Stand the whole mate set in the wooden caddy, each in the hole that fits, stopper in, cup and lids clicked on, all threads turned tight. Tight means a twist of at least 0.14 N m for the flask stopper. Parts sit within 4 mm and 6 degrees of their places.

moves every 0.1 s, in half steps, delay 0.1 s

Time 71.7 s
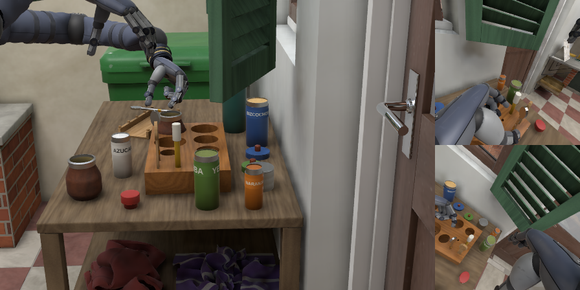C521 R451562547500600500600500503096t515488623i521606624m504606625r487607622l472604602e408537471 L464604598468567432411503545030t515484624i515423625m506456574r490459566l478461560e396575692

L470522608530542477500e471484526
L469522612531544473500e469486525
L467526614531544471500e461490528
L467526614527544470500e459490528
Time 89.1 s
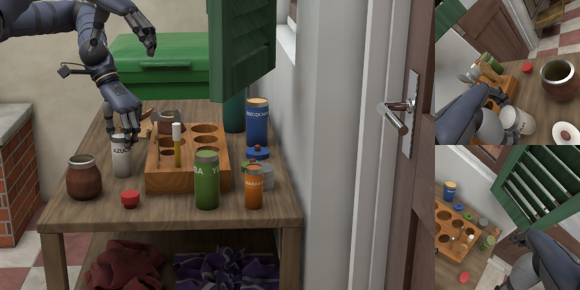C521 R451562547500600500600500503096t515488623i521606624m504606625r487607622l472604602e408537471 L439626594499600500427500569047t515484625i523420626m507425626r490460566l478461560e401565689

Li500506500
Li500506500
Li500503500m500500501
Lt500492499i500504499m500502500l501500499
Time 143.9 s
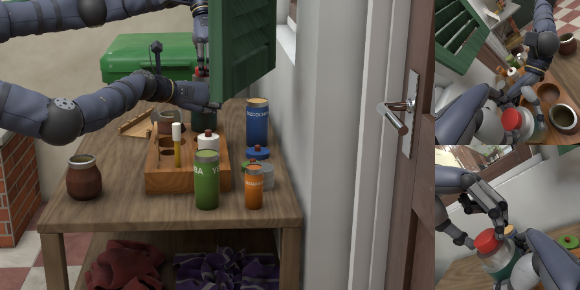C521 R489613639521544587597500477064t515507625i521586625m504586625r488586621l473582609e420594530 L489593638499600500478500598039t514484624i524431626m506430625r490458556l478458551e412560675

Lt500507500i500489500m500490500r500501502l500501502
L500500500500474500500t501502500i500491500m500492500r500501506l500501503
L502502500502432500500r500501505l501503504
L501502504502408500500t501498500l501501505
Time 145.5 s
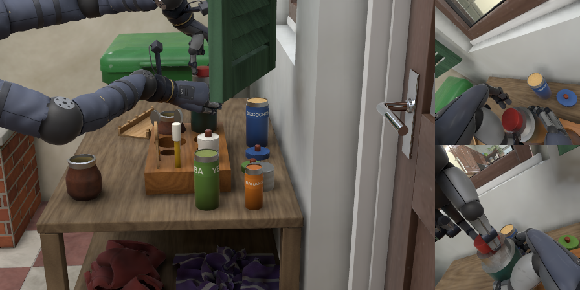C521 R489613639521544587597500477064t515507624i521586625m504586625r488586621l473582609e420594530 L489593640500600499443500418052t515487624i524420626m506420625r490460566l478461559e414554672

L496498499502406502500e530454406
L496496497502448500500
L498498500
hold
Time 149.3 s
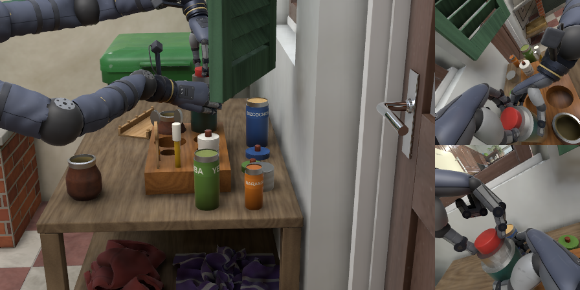C521 R489613639521544587597500477064t515507624i521586625m504586625r488586621l473582609e421594530 L489594638499600500459499591035t515481624i524431626m506431625r490458556l478459551e408561681

hold
hold
L500500502
Lt501492499i499504499m500503499r500499500
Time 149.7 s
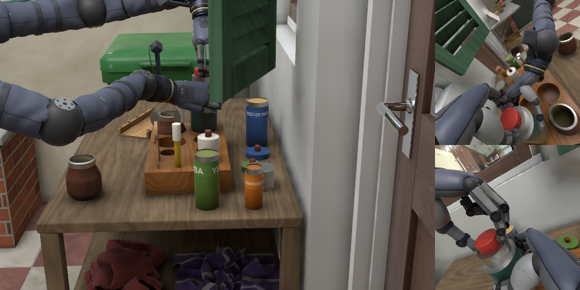C521 R489612639521544587597500477064t515507624i521585625m504586625r488585621l473582609e421594530 L489594638499600500478500598035t514482624i524431626m506431625r490458556l478459551e412561676

L500498500t500499500i500501500m500501500r500500499
L500496500t500501500i500499500m500499500r500501500
Lt500502500i500497500m500497500r500501500
Lt500503500i500496500m500496500
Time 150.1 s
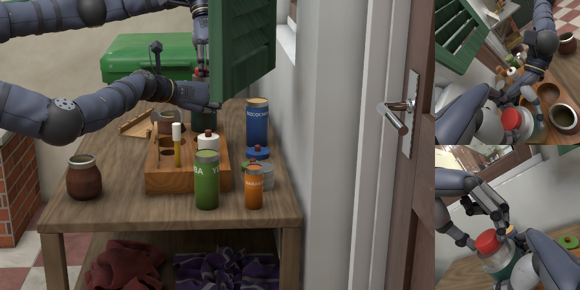C521 R489613639521544587597500477064t515507624i521586625m504586625r488585621l473582609e421594530 L489594638499600500478500598038t514483624i524431626m506431625r490458556l478459551e412560676

Lt501506500i500490500m500491500r500500502l500501501
L500500500500480500500t501506500i500491500m500491500r500501506l500501503
L502502502500438500500t501502500r500500504
L500504502500410500500t500498500r500500503l501501505
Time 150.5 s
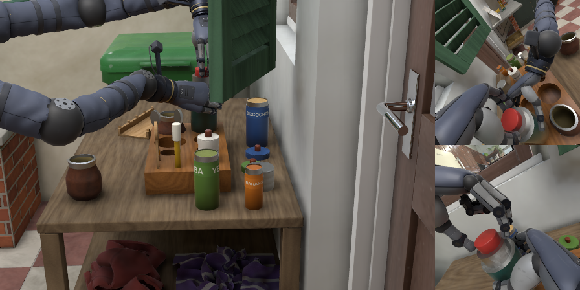C521 R489613639521544587597500477064t515507624i521586625m504586625r488585621l473582609e421594530 L489594638499600500472499596052t514489624i524422626m506422625r490459558l478460552e411561677

L500500502500406500500r500500502
L500498500500410498500t500498500l500500503
L502500498500410498500m501500500r500500502l500500502
L500500500500410500500r500500502
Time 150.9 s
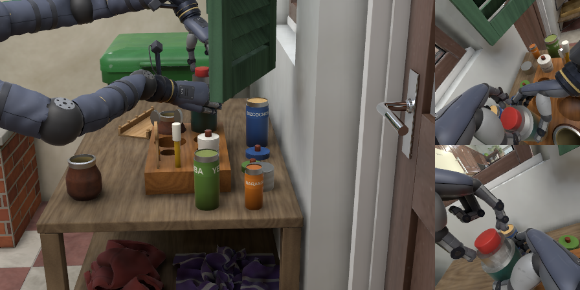C521 R489613639521544587597500477064t515507624i521586625m504586625r488585621l473582609e421594530 L489594639499600501418499557053t515487624i524420626m506420625r490459562l478460557e401560689

L500500500500408500500r500500502l501500501e512494488
L502498500500402500500r500500502l501500501
L502500500500396500500r500500502
L500498502502394500500
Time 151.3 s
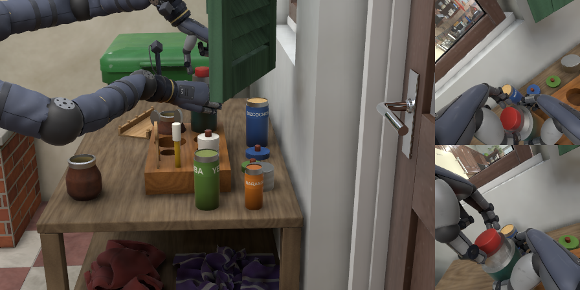C521 R489613639521544587597500477064t515507624i521586625m504586625r488585621l473582609e421594530 L489594639499600500402499480052t515487624i524420626m507420625r490459565l479460559e405557685

L498500502502412500500e542478444
L498500500502454500500
hold
hold
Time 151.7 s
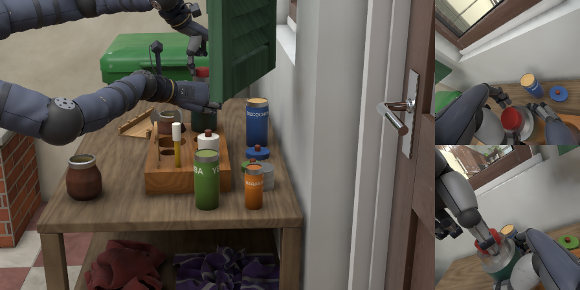C521 R489612638521544587597500477064t515507624i521586625m504586625r488585621l473582609e420594530 L489594639500600500423500436052t515487624i524420626m507420625r490459566l479460559e410554678

hold
hold
hold
R500500498 L500500500
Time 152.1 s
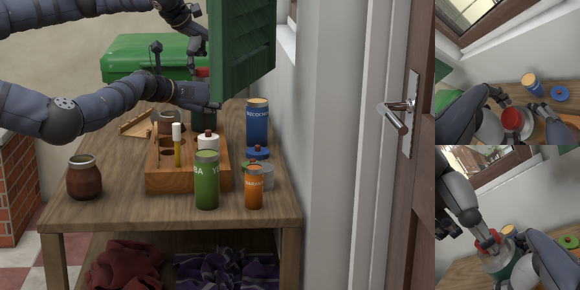C521 R489613639521544587597500477064t515507624i521586625m504586625r488585621l473582609e420594530 L489594639500600500424500435052t515487624i524420626m507420625r490459566l479460559e410554677

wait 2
L500498498t500497500i500504500m500503500
L500496498t500495500i500505500m500505500
Li500505500m500505500
L500500498t500496500i500506500m500505500
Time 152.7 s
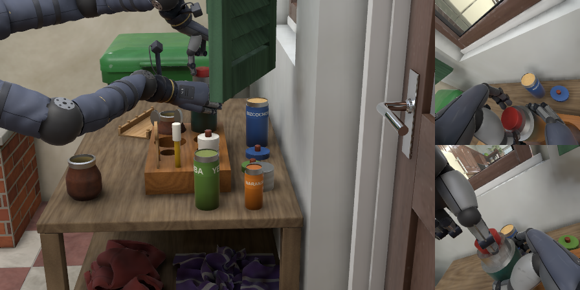C521 R489613638521544587597500477064t515507624i521586625m504586625r488585621l473582609e420594530 L489594639499600500424500436045t515484624i524423626m507423625r490459566l479460559e410554677

Rt500530496i500484499m500491499 Lt500496500i500506500m500505500
Lt500501500i500506500m500505500
Li500506500m500505500
Li500501500m500505500
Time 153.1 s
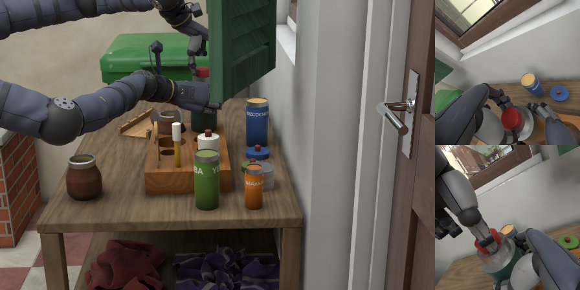C521 R489613638521544587597500477064t515507624i521586625m504586626r488585621l473582609e420594530 L489594639499600500424500436039t515483625i524429626m507429625r490459566l479460559e410554677

Lt501490499i499504499m500502499r500500499
L500500500t502480497i499508498m499505498r500500497l500500498
Lt502474494i499512497m499509496
L500500500500506500500r500500497l501500497
L500500500500534500500t502475494i498514496m500512496r500500497
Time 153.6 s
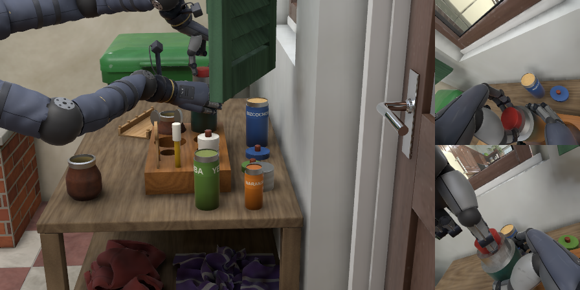C521 R489613638521544587597500477064t515507624i521586625m504586626r488585621l473582609e420594530 L489594639499600500423500436036t515481624i524431626m506430625r490460564l479460557e410554677

L500500498500562500500t502476494l501499498
L500500500500558500500r500500497l500500498
L500500500498540500500
L502500498498530500500m499510497r500499497l500500498
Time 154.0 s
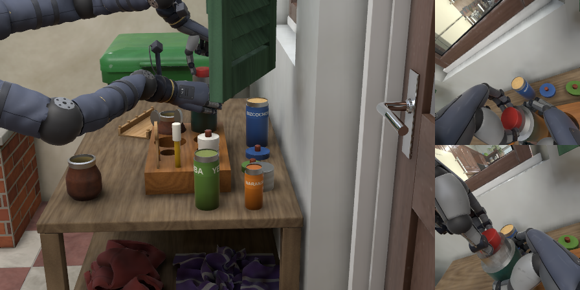C521 R489613639521544587597500477064t515507624i521586625m504586626r488585621l473582609e420594530 L489594639499600501406500465035t515481624i524431626m506431625r490460561l479460555e406556683

L500500498500528500500
R500500500 L500500498500528500500
L500500498498528500500t498475494r500499498l500499498e490496511
L500500498498528500500
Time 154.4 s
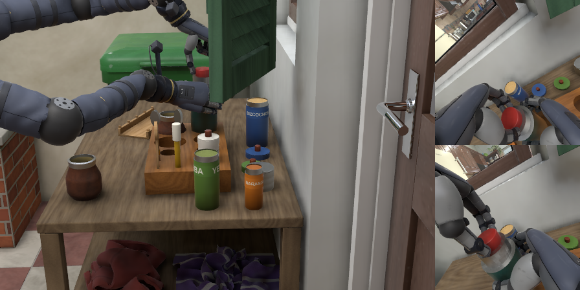C521 R489613638521544587597500476064t515507624i521586625m504586625r488585621l473582609e420594530 L489594639499600501401499487035t517480624i524431626m505432625r490459558l479460553e403557686

L500500498500528500500
L500500498500530500500t497476494m501509497r499499499l500499499
L500500500500530500500
L500500500500528500500
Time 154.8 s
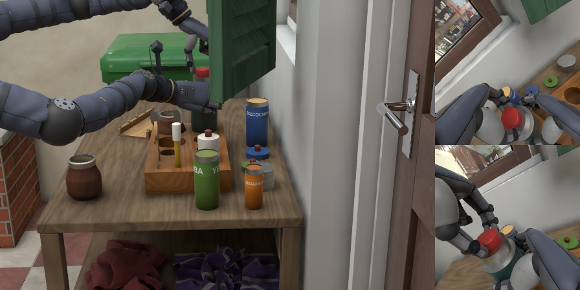C521 R489612638521544587597500476064t516507624i521586625m504586625r487585621l473582609e421594530 L489594638499600500400499508034t518480625i524431626m505432625r490458556l478459551e402557688

L500500500498528500500t495476494r500499500
L498500498498530500500
L498500498500530500500
L500500498500530500500t493476494
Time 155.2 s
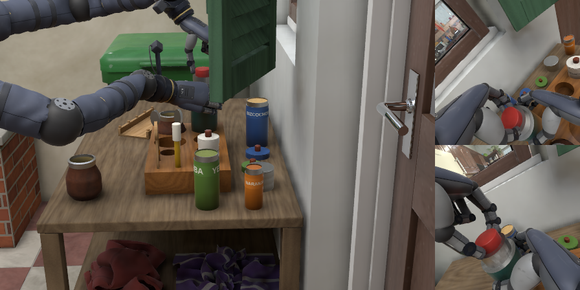C521 R489613638522544587597500476064t516507624i521586625m504586625r487585621l473582609e421594530 L489594638499600500404499529034t519480625i524431626m505432625r490457556l478458551e401559689

L500500498500530500500t491476493
L498500500500522500500
Rt498529496i499486499 L498500500500516500500t489476493
L500500500500512500500
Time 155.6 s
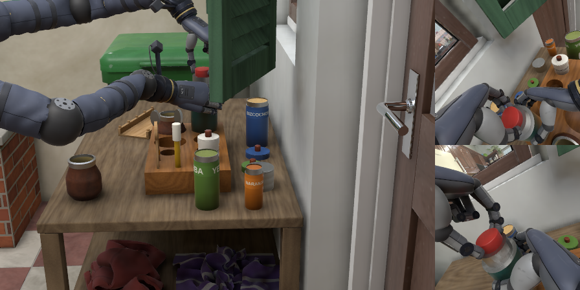C521 R489613638522544587597500476063t516507624i521584626m504586625r487585621l473582609e420594530 L489594638499600500411499546034t520480625i523430626m505432625r490457556l478458551e401560689

R500500500500500500500 L500500500500498500500
Lt487476493
Rt497529496r501496500
hold
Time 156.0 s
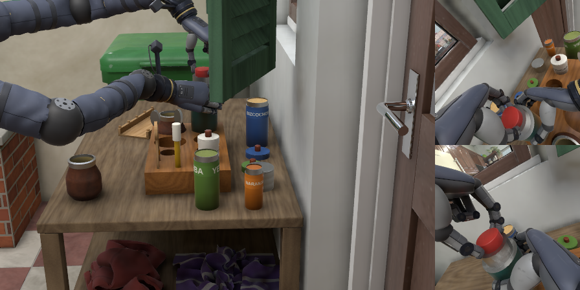C521 R489613639523544587597500475063t516507624i521584626m504586625r488585621l473582609e420594531 L489594638499600500411499546034t518480624i523430626m505432625r490457556l478458551e401560689

hold
Rt497522497i500490499m501493499r501497500 Lt494483496i500511498m501506498
Rt499508500i500496500m500497500r500499500 Lt497494499i500504499m500502499
Rt500499500i500501500m500501500r500501500l500501500 Lt500501500i500499500m500499500
Rt500498500i500502500m500502500r500502500l500503500 Lt499502500i499498500m500498500
Rt500498500i500503500m500503500r500504500l500504500 Lt499503500i499497500m500497500
Rt500497500i500504500m500504500r500505500l500504500 Lt499503500i500496500m500496500
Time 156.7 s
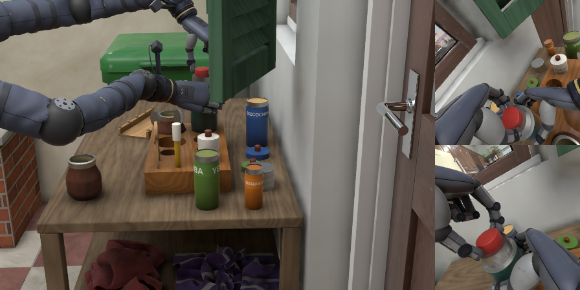C521 R489613639522544587597500475068t517505624i521586625m504588625r488587621l473584609e420594530 L489594638499600500412499547039t519482625i523428626m505430625r490457556l478458551e401560689

Rt499489500i500512500m500510500r500511500l500512497 Lt498508500i500491500m500489500r500502503l500502504
Rt499491500i500509500m500508500l500510498 Lt498505500r500501503l500501503
Rt499495500 Lt498502499m501494500r500502506l501502506
Rl500502499 Lr500501504l501500503
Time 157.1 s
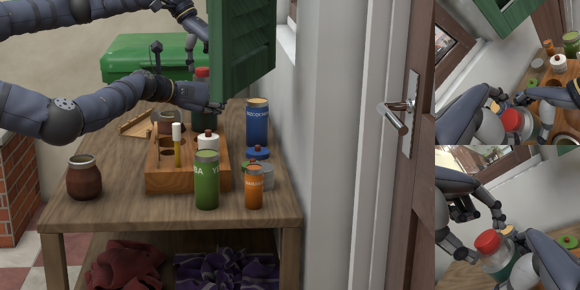C521 R489613639522544587597500476087t516495624i521597626m504597625r488598621l472596606e420594530 L489594638499600500412499547054t516489625i523419626m506419625r490458560l478460554e401560689

Rt500501500l500502499 Lt499499500l500500503
Lr500500502l500500502
Rl500501500 Lr500500502
Lr500500502
Lr500500502l501500501
hold
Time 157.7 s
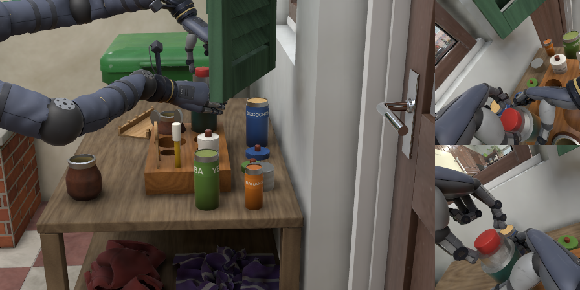C521 R489613639522544587597500476086t516496625i521597626m504598625r488598621l472598606e420594530 L489594638499600500412499547054t516488624i523419626m506419625r490459565l478460558e401560689

hold
L498498500r500501501l500501501
R498498500
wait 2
R500500500
hold
R497496493 L500486500
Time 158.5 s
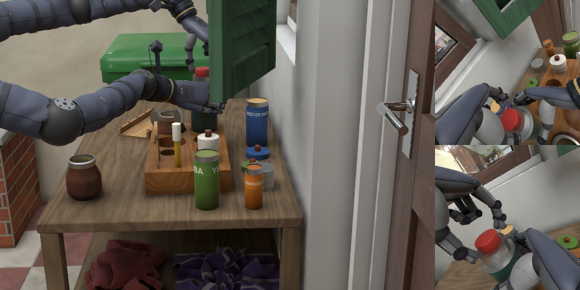C521 R489612639522544587597500476086t516496625i521597626m504598625r488598621l472598606e420594530 L489594638499600500412499547054t516488624i523419626m506419625r490460566l478461560e401560689

R495490483e508488477 L500464500
R493484470e510486463 L500446500
R490482462e507492457 L500442498
R490478460e506492454 L498456500
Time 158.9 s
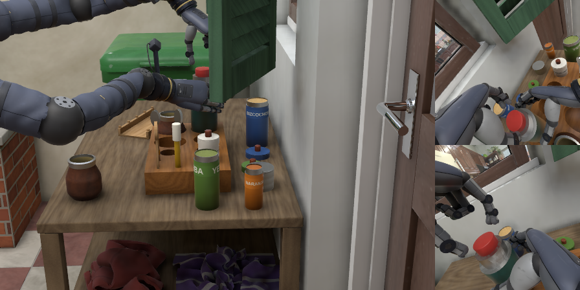C521 R488611635522544587597500476086t516496625i521597626m504598625r488598621l472598606e422593526 L489587638499600500412499547054t516488624i523419626m506419625r490460566l478461560e402558688

R490470462 L498480500
R490462460
R493454456
R493450444e506470442
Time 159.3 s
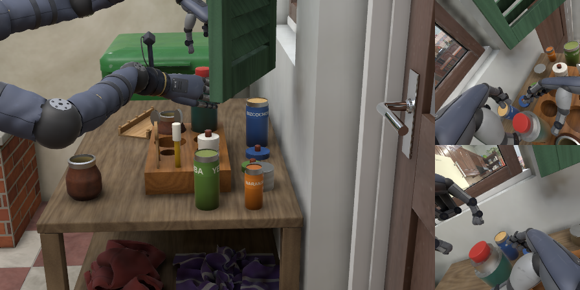C521 R486604626522544587597500475087t516496625i521597625m504598625r488598621l472598606e423590516 L489581638499600500412499547054t516488624i523419626m506419625r490460566l478461560e402555687

R492450426e500468425
R492458405e491474409
R490468393e480478399
R488478389e471480396
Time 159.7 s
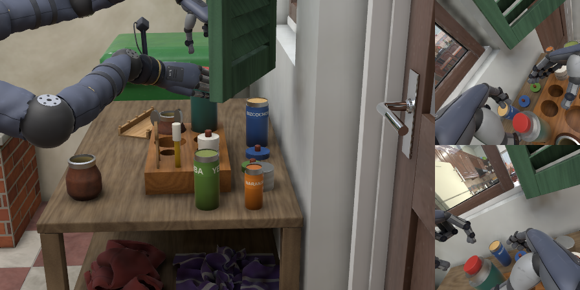C521 R484594610522544587597500475087t516496625i521597625m504598625r488598621l472598606e423584500 L489581638499600500412499547054t516488624i523419626m506419625r490460566l478461560e402555687

R488486389e462482398
R489494397e457484406 L500498500
R491496409
R494498436
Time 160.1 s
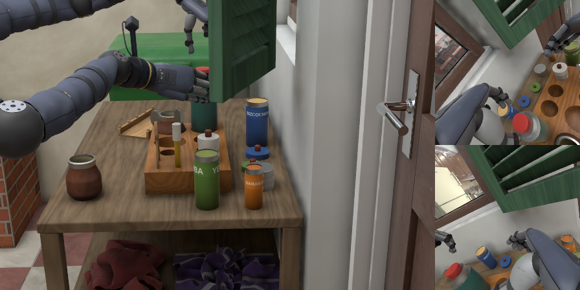C521 R482590586522544587597500475087t516496625i521597625m504598625r488598621l472598606e415581478 L489581638499600500412499547054t516488624i523419626m506419625r490460566l478461560e402555687

R499500471
hold
hold
hold
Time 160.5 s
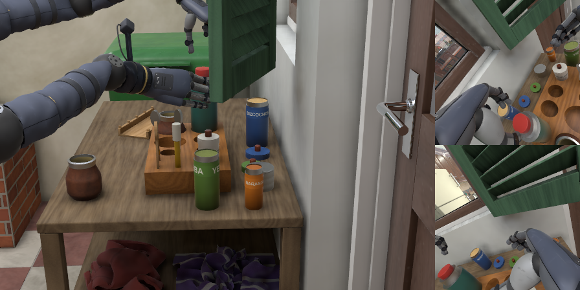C521 R481590578522544587597500476087t516496625i521597625m504598625r488598621l472598606e411579471 L489581638499600500412499547054t516488624i523419626m506419625r490460566l478461560e402555687

B500500496
B500500483
L500500498 B500500464
R501500494 L501500494 B500500449
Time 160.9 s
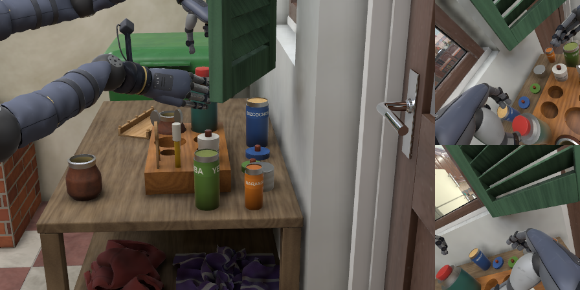C521 R481590575523544586597500474087t516496625i521597625m504598625r488598621l472598606e409579469 L490581635499600500413499549054t516488624i523419626m506419625r490460566l478461560e404555686

L501500492 B500500440
R498498496 B500500437
B500500440
B500500450
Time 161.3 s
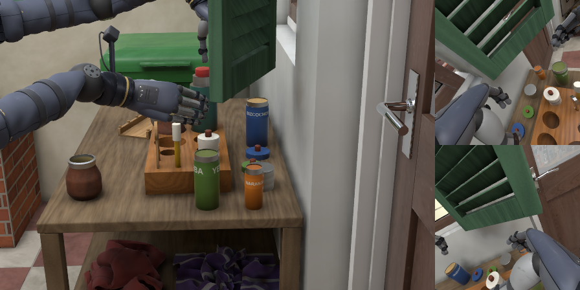C521 R479590547538544581591500458087t516496625i521597625m504598625r488598621l472598606e389579456 L499581605499600501423499563054t516488624i523419626m506419625r490460566l478461560e423555670

B500500465
B499500483
R501500504
R501500506 L499498508
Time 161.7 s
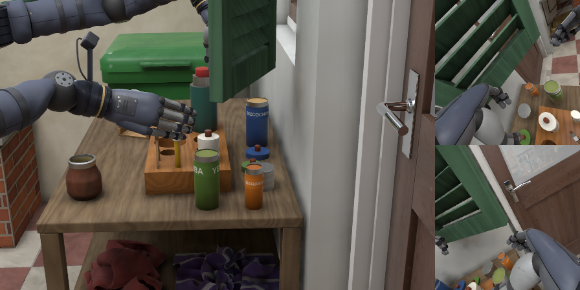C521 R475590530547544576585500448087t516496625i521597625m504598625r488598621l472598606e375579450 L501581585499600501430499572054t516488624i523419626m506419625r490460566l478461560e433555659

R501500504
hold
L499500496
hold
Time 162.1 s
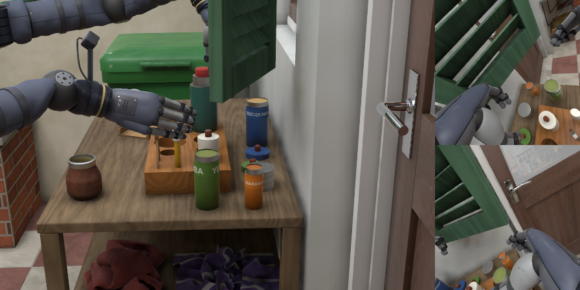C521 R475590531547544576585500448087t516496625i521597625m504598625r488598621l472598606e376579450 L501581587499600501430499571054t516488624i523419626m506419625r490460566l478461560e432555659

hold
hold
hold
R474496475483496510500 L467500496t499502500i500498500m500498500
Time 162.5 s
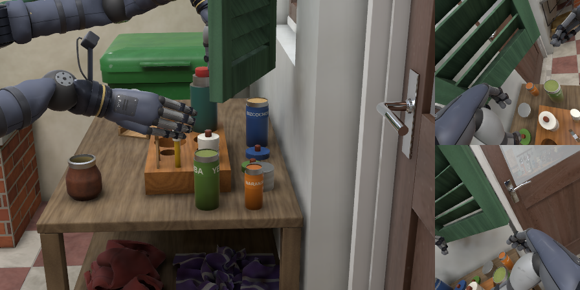C521 R475590531547544576585500448087t516496625i521597625m504598625r488598621l472598606e376579450 L501581587499600501430499571054t516488624i523419626m506419625r490460566l478461560e433555659

R449494451464490519500 L437504495498496502500t499506500i500494500m500494500
R428490435451486525500 L433510485493490505500
R419490428445484528500 L448518471487482510500t500504500
R417492425440484531500 L481536452478470517500
